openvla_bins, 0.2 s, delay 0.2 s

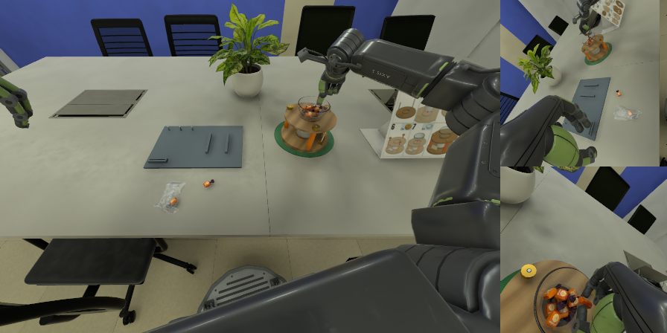R 260 -241 627, 0 65 76, 36 -71 60, 6, tips 18 32 106, 18 61 109, 6 44 67, -10 41 59, -22 40 54. L -409 -70 273, 0 64 77, -72 54 -45, 29, tips 15 -25 125, 24 -68 125, 7 -69 125, -10 -40 66, -21 -39 59. Base. Head -16 50. Camera 506, 0 -64 -77

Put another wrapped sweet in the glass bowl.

128 129 128 128 128 128 6 128 128 128 128 128 128 128 128 128 128 128 128 128 128 128 128 128 128 128 128 128 77 128 128 128 128 128 128 128 128 128 128 128 128 128 128 128 128 128 128 128 128
